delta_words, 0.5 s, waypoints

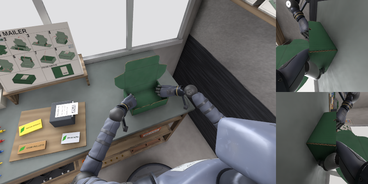R 200 787 584, -27 69 67, -95 -7 -31, 6, tips 14 34 124, 21 54 124, 4 56 124, -12 58 122, -28 58 109. L -12 784 492, -27 69 67, -90 7 -43, 5, tips 10 -37 122, 21 -56 123, 4 -58 124, -12 -59 121, -28 -60 110. Base. Camera 810, 6 81 59, 100 -7 0

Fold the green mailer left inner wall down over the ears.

R left 2 down 8 tipaway 0 close 5t503514496i500497499m500499500r500499500l500498500 L left 3 down 32 away 2 tipaway 0 close 5t506490497i500503499m500500501r500502499l501502499 B500500500
